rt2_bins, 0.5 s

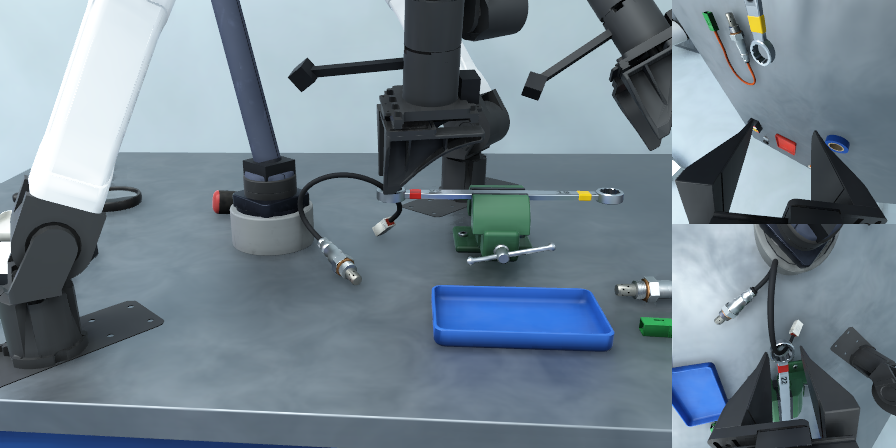R 128 65 94, -15 15 -98, -75 62 21, 40. L 316 304 128, 65 -3 -76, -42 82 -38, 75. Camera 619 -461 302, -69 63 -35, 68 73 -2

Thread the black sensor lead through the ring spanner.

0 129 128 133 129 128 129 118 128 128 128 128 128 128 0
